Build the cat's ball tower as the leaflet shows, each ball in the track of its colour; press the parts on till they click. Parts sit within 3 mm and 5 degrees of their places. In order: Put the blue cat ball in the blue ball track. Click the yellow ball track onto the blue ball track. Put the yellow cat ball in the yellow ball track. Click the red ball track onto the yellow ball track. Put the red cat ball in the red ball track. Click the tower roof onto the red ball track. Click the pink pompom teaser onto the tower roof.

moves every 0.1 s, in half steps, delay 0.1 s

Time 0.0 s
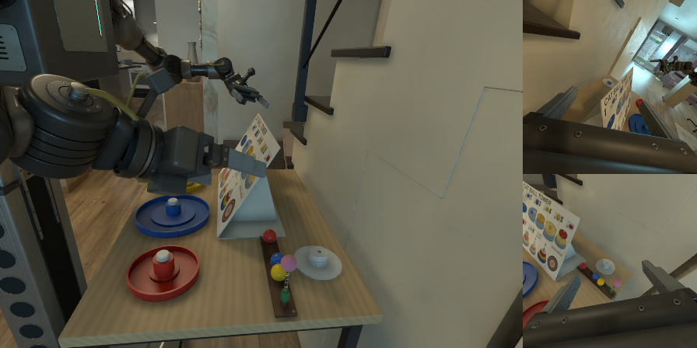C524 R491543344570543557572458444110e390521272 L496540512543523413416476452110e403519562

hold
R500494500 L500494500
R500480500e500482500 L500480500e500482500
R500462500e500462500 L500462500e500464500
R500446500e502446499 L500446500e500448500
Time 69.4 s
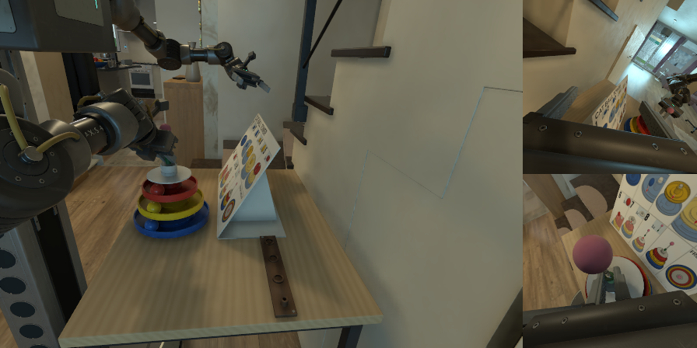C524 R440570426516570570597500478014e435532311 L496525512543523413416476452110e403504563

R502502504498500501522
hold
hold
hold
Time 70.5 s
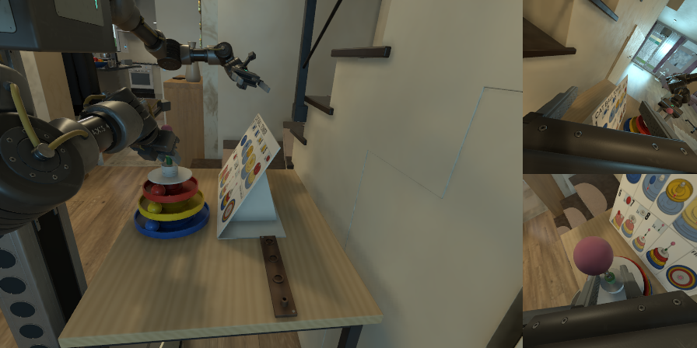C524 R441570426516571569597500478036e437532312 L496526513543523413416476452110e403504562

R502486447498504501500
R516472430494508502540
R549474425487516505540
R579482430482526508540
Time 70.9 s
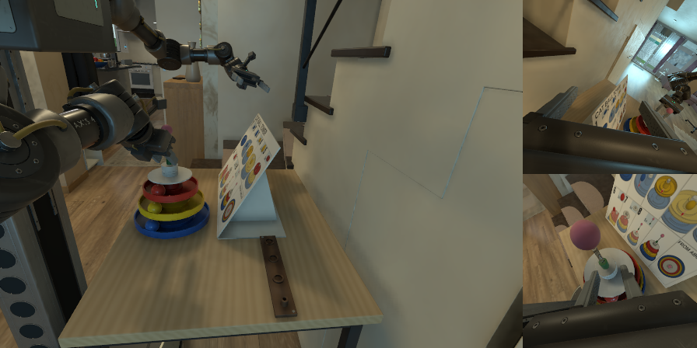C524 R442567416517572567597500475045e436527305 L496525512543523413416476452110e403504562

R603492437477534512540
R609494439475536513540
R611496440475536513529
R608498441474534511500
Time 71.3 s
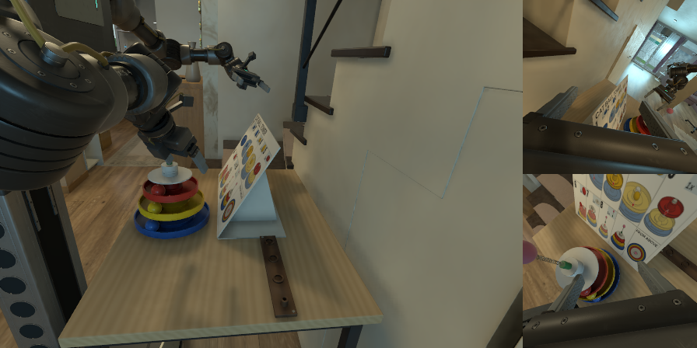C524 R463565403525583550588502453109e457508305 L497526513543523413416476452110e403504562

R600500444476530510500
R590498451480526509500
R567500463487516505500e526460504
R545498479
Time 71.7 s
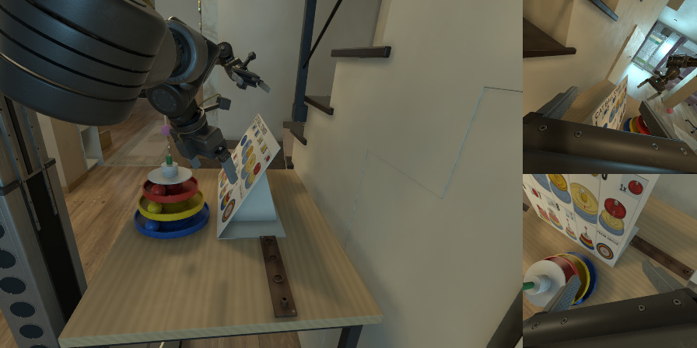C524 R478565394527589536579500439110e464500307 L496526512543523413416476452110e403504562

R525500487
R512498493
R505500496
hold
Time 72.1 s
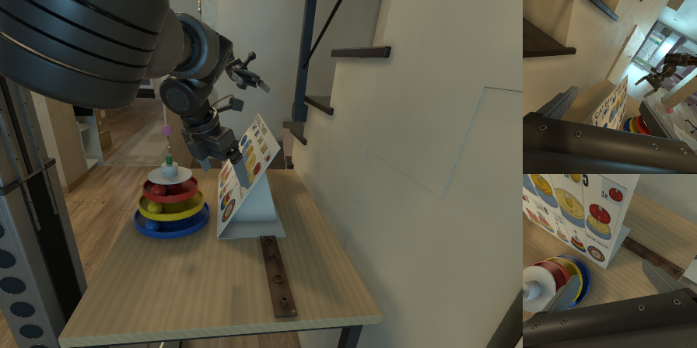C524 R483565392527590534579500438110e466496306 L496525512543523413416476452110e403504562

hold
hold
hold
hold
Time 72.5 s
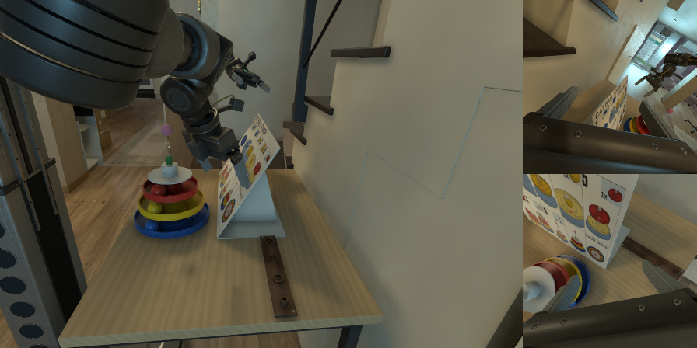C524 R483565392527590534579500438110e466496306 L496526513543523413416476452110e403504562

hold
hold
hold
hold
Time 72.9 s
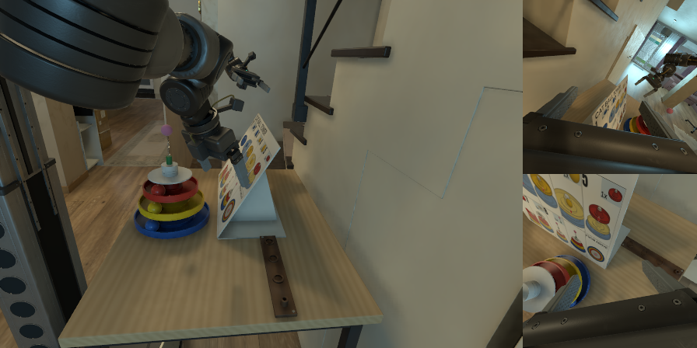C524 R483565392527590534579500438110e466496306 L496525512543523413416476452110e403504562

done
